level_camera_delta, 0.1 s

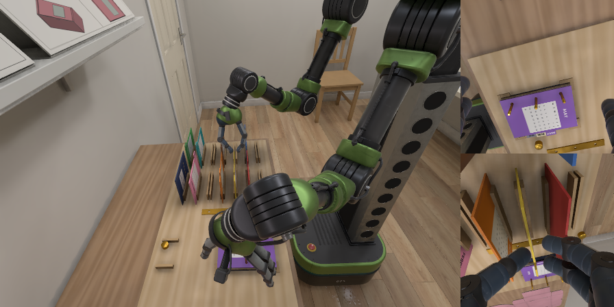R -20 495 661, 11 88 -46, 99 -14 -2, 11, tips 0 -15 145, 12 13 146, -12 13 146. L -22 489 242, 0 100 2, -94 0 35, 126, tips 0 75 145, 12 -74 147, -12 -74 147. Base. Camera 1452, -4 62 79, 100 7 0

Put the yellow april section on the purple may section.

R495522515501493504501t500501500i500499500m500500500 L500500500 B500500500
